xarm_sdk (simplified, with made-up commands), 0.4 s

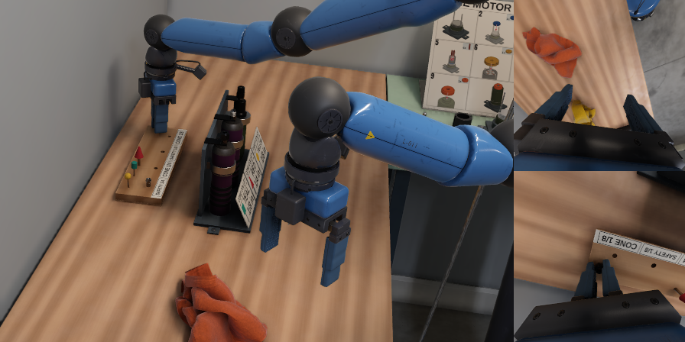R 225 -822 34, -1 0 -100, 48 88 0, 15. L 626 -122 240, 0 0 -100, 0 100 0, 94. Base. Camera 1371 385 881, -68 -54 -50, -66 75 8
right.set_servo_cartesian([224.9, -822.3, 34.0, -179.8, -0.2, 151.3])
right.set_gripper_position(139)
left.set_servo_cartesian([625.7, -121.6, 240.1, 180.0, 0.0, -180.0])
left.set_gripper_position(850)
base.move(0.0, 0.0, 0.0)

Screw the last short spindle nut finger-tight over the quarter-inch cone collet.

right.set_servo_cartesian([224.4, -822.1, 36.1, -179.7, -0.2, 151.3])
right.set_gripper_position(83)
left.set_servo_cartesian([625.9, -121.8, 241.8, 180.0, 0.0, -180.0])
